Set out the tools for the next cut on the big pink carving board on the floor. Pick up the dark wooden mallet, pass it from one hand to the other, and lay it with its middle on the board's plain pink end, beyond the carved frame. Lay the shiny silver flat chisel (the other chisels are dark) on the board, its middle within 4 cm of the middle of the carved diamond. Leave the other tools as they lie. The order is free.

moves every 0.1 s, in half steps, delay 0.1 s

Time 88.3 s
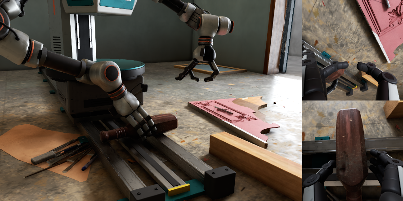C515 R491586481547585524546500411087t500447645i523551647m500551647r477551647e392501436 L550554532491598483591502460018t500519629i523402633m500483630r477402633e561492626

L450468450492528501500
L465476464494520501500
L480488481496512503500
L493496493
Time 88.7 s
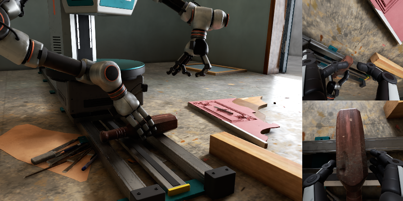C515 R491586481547585524546500411087t500447645i523551647m500551647r477551647e392501436 L540548522487597481582500443018t500519629i523402633m500483630r477402633e562491616

hold
hold
Lt500500501i500496497m500500501r500496497
Lt500506507i500499500m500494506r500499500
Lt500522516i500509506m500476516r500509506
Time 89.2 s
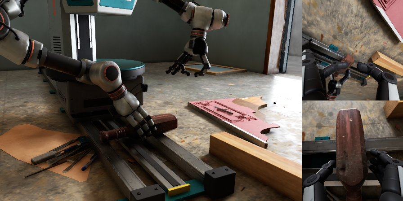C515 R491586481547585524546500411087t500447645i523551647m500551647r477551647e392501436 L539548522486597481582500442018t500519629i523401632m500483631r477401632e562491615

Lt500544517i500516511m500456516r500516511
Lt500546511i500521512m500452509r500521512
Lt500536502i500513506r500514506
Lt500521498m500484498
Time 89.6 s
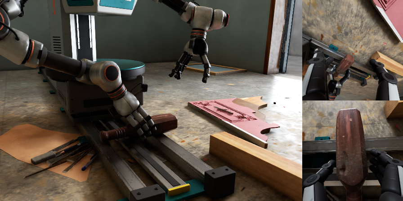C515 R491586481547585524546500411087t500447645i523551647m500551647r477551647e392501436 L539548522486597481582500442106t500560648i523422647m500436649r477422646e562491615

Lt500511497i500501499m500494498r500501499
Lt500505498i500500499r500500499
Rt500503500i500497500m500497500r500497500 Lt500499499i500503500m500502500r500503500
Rt500506500i500495500m500495500r500495500 Lt500493499i500509500m500508500r500509500
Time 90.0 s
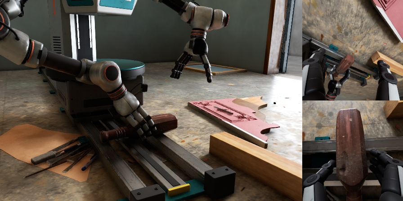C515 R491586481547585524546500411087t500447645i523551647m500551647r477551647e392501436 L539548522486597481582500442126t500574646i523425647m500427647r477426647e562491615

Rt500505500i500495500m500495500r500495500 Lt500489500i500512500m500512500r500511500
Ri500495500m500495500r500495500 Lt500490499i500511499m500511499r500511499
Ri500495500m500495500r500495500 Lt500492499i500509499m500504499r500509499
Rt500502500i500495500m500495500r500495500 Lt500494500i500504500m500504500r500504500
